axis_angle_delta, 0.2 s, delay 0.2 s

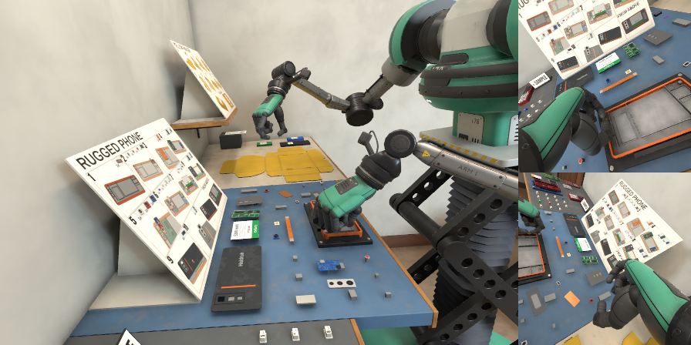R 467 -203 168, -11 11 -99, 74 67 -1, 22, tips 16 21 106, 17 73 107, 6 44 75, -10 40 66, -21 39 59. L 366 104 27, 1 -16 -99, -100 -7 0, 0, tips 17 -36 107, 19 -55 108, 6 -44 66, -10 -41 59, -21 -41 54. Base. Camera 500 627 349, 2 -95 -32, -100 0 -8

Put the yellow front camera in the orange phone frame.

right position: 0.0 0.0 0.0; gripper: 2.2; thumb: 0.0 -0.1 0.0; index: 0.0 0.0 0.0; middle: 0.0 0.0 0.0; ring: 0.1 0.0 0.0; little: 0.0 0.0 -0.1
left position: 0.1 -0.2 -1.0; rotation: -0.66 0.08 -0.75 0.7; thumb: 0.0 -0.3 -0.1; index: 0.0 0.3 -0.1; middle: 0.0 0.0 0.0; ring: 0.1 0.0 0.1; little: 0.1 0.0 0.0
base: 0.0 0.0 0.0
